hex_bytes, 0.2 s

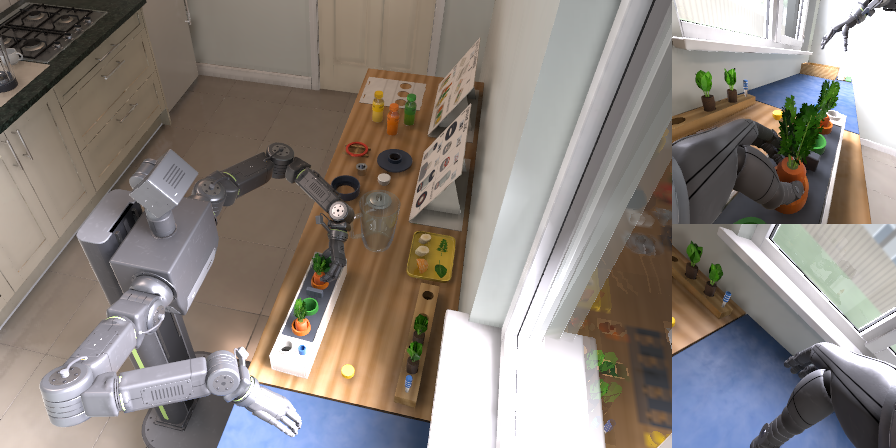R -138 1194 569, 0 100 0, 97 0 -24, 81, tips 13 -10 103, 18 89 104, 3 90 105, -11 90 102, -24 88 86. L -52 1343 1104, -62 68 -38, -52 1 85, 28, tips 14 -19 104, 20 -60 105, 5 -59 105, -9 -36 47, -18 -35 43. Base. Camera 2306, 0 71 70, 100 0 0

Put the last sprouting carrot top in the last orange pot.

8008008008008008000008008008008008008008008008008008008008008008007DE808822800800800D2E7FA86D8188027BE80D7F67BF80E800800800800800800800800800
